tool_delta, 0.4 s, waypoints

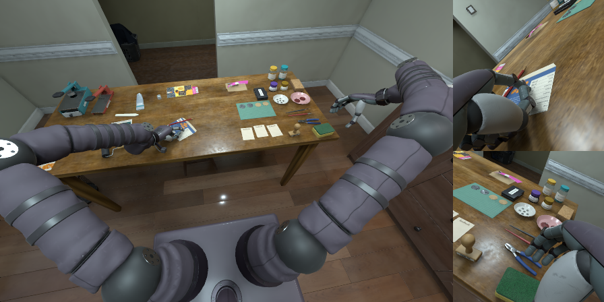R 534 542 576, -29 95 -9, -30 0 95, 89, tips 15 -10 139, 21 94 141, 4 93 141, -13 95 136, -27 97 121. L -285 704 566, 12 95 29, -37 31 -87, 0, tips 34 -88 106, 29 -118 140, 5 -31 68, -8 -30 61, -21 -30 57. Camera 1451, 0 82 58, 100 0 0

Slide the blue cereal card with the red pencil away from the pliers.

R500500500500500500501t500500500i500499500m500500500r500500500l500500500 L482498504498500500500t500500500i499506502m500500500r500500500l500500500
